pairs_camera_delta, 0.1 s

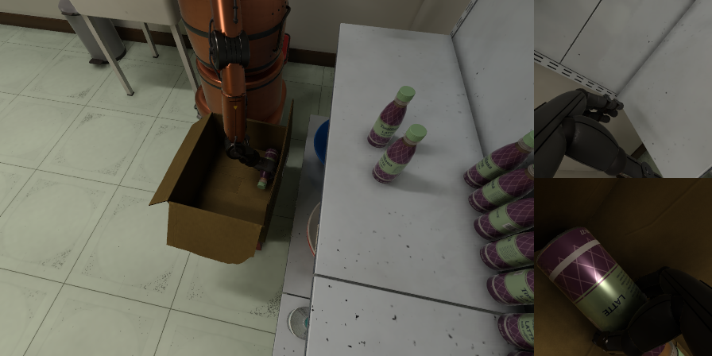R 4 -25 1021, 4 42 91, 98 17 -12, 33, tips 14 11 104, 17 58 105, 3 55 105, -10 56 102. L 288 -630 701, 0 49 87, -98 -17 10, 81, tips 13 10 103, 18 -89 104, 3 -89 105, -11 -90 102. Camera 1191, 0 -49 -87

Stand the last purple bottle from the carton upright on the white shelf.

R: position x=+1 y=-9 z=-12 rotation rx=-0.5 ry=+1.2 rz=-1.3 grip=-33 thumb thumb_x=+0 thumb_y=+28 thumb_z=-6 index index_x=+0 index_y=-16 index_z=-4 middle middle_x=+1 middle_y=-13 middle_z=-4 ring ring_x=+0 ring_y=-6 ring_z=+0 | L: position x=+0 y=+0 z=+0
